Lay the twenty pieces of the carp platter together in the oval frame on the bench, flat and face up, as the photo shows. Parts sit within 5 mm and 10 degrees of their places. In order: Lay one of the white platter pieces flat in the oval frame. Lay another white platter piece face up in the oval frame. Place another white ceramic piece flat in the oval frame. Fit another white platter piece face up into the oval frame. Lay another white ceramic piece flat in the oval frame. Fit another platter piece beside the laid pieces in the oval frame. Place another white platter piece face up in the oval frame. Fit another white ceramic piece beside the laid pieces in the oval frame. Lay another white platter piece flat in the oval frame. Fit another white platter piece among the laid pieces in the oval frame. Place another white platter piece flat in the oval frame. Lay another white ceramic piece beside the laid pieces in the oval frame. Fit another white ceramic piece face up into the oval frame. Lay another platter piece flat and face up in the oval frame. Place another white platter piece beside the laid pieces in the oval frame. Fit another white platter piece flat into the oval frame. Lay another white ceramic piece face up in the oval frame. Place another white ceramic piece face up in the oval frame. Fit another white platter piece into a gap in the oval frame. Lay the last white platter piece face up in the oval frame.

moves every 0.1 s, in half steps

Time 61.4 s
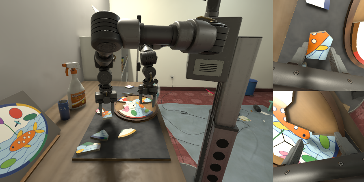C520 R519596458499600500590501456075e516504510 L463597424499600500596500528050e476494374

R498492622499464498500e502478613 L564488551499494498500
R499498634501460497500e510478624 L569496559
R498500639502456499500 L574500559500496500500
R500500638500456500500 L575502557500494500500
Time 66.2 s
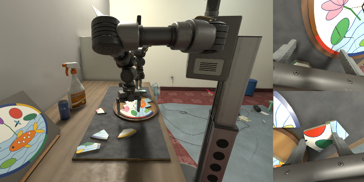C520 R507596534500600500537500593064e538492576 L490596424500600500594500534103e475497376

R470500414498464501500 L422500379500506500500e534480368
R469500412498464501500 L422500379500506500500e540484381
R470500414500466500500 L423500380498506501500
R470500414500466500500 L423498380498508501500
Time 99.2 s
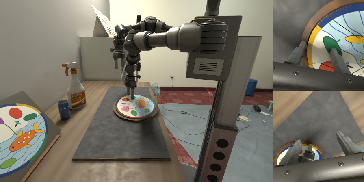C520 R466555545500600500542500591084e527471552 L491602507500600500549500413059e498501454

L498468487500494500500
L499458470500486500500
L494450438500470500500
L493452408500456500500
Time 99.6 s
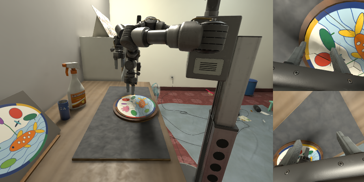C520 R466555546500600500542500591084e527471552 L491594501500600500558500418059e492495447

L490452383500442500500
L490452371499436498500
L491454366499434498500
L490454364499434498500e459466366
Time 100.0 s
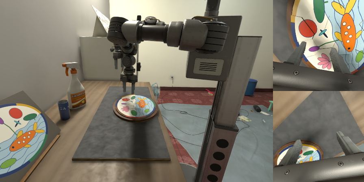C520 R466555545500600500542500591084e527471552 L489585476500600500586500449059e479489422

L491454366500434500500e474450373
L491452363499432498500e484448370
L493452365499432498500e494456366
L491454363499432498500
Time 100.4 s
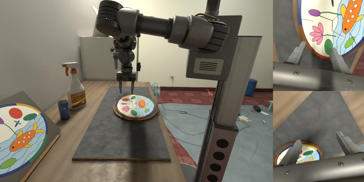C520 R466555545500600500542500591084e527471552 L487575450499600501600501494059e475480395

L490456369499436498500
L492460377499440498500e524464375
L494468402499450498500e528456406
L497476435497466499500
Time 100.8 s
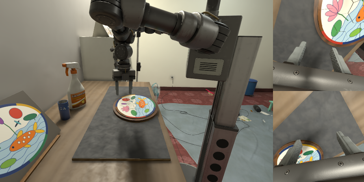C520 R466555545500600500542500591084e527471552 L485567425500600501594500534059e479473370

L498486465497482499500
L498494487
L499500498499498498500
hold
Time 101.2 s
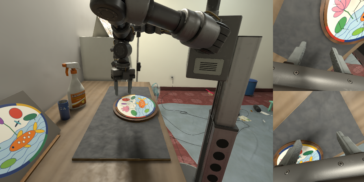C520 R466555545500600500542500591084e527471552 L485565421500600500591500542059e481471365

L500500500500500500500
hold
hold
hold
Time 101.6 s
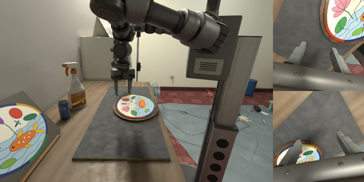C520 R466555545500600500542500591084e527471552 L485565421500600500591500542059e481471366

L500500500
hold
hold
hold
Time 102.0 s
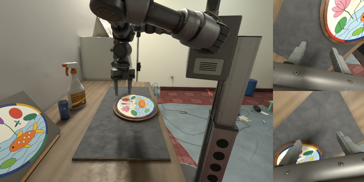C520 R466555545500600500542500591084e527471552 L485565421500600500591500542059e481471365

hold
hold
hold
hold
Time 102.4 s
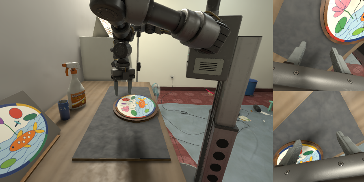C520 R466555545500600500542500591084e527471552 L485565421500600500591500542059e481471365

done
